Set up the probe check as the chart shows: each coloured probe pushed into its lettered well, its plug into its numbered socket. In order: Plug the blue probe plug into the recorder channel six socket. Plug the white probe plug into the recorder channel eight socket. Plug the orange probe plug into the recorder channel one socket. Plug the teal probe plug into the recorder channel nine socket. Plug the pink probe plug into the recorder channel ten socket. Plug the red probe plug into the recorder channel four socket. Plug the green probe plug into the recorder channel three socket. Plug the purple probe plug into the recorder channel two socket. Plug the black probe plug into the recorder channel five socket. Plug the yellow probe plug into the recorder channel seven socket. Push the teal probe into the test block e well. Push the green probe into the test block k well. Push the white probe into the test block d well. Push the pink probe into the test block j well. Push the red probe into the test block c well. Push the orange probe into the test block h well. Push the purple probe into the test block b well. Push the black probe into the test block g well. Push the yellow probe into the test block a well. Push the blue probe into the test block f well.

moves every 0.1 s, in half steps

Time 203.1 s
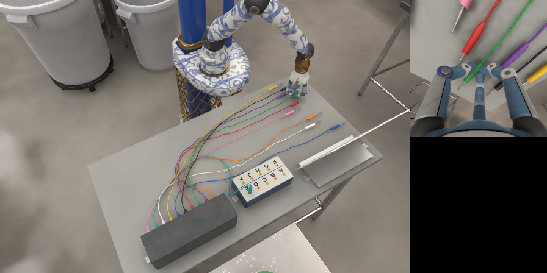C556 R600776497503599489444511582006t500485646i506507643m494506643e540658507

R481434468485492514500
R465432445478490520500t500523486i485482486m514483487
R451432420472488526500
R441432407468486530500
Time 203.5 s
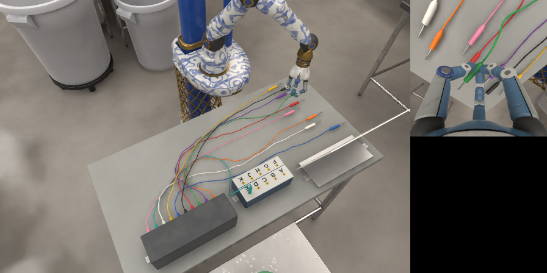C556 R591761484490596473436514575005t500485646i506507644m494506643e534653512

R436432399466484531500i486482486m513482487
R437432397465484530500
R436432396463486531500
R435436397465486533500m512482488
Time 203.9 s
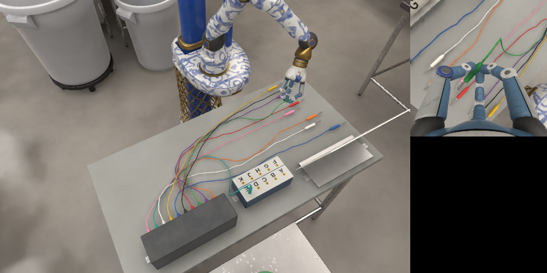C556 R579749465477585453426516565005t500485646i506507644m494506643e530650515

R433442396465484533500
R430448393463484531500i487481487m511482488
R428458390463484531500
R426468385466486531500
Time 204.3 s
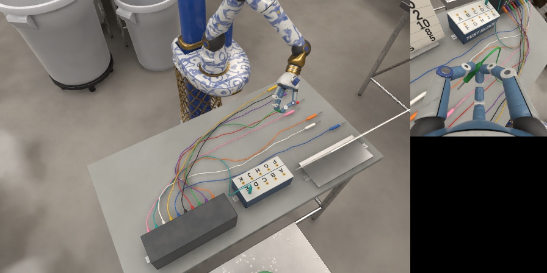C556 R562736439465562429415512552005t500485646i506506644m494506643e527649515

R425478384469486529500
R425486384468486527500t500524485i488481487m510481488
R422494384469484526500
R422502384471484527500
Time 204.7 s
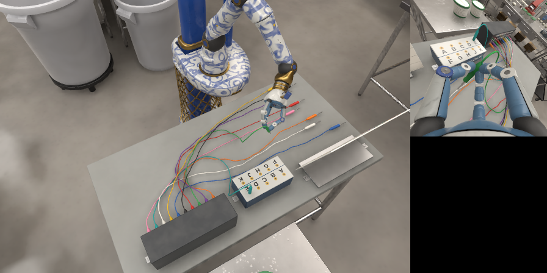C556 R546733415463538415409504542005t500485646i507506644m494505643e527652508

R422504384471486527500t500525485i489482488m509481489
R425506384469486526500
R431506390471484524500
R437508397474486522500
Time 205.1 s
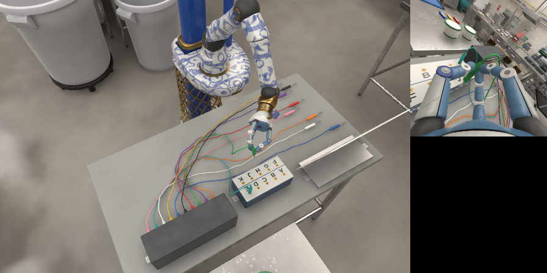C556 R532733394465516408406496534005t500485646i507506644m494505644e529660495

R451512409481488518500i490481488m508481489e497552432
R465518421485490514500
R477526443490494510500
R486532461493496507500t500525484i491481489m507481490
